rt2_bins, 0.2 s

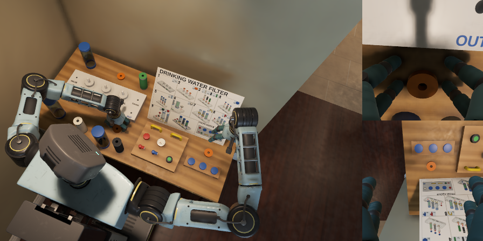R 402 -399 338, 0 0 -100, 0 100 0, 112, tips 19 -66 131, 19 66 131, -19 66 131, -19 -66 131. L 409 120 15, 0 0 -100, 7 -100 0, 53, tips 19 35 131, 19 -35 131, -19 -35 131, -19 34 131. Base. Camera -32 -294 1322, 41 9 -91, 37 -93 8

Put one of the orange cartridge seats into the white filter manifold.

0 128 128 128 128 128 128 0 128 128 128 128 128 128 128 128 128 128 128 128 128 128 130 128 128 128 130 128 128 128 128 128 128 128 128 128 128 128 128 128 128 128
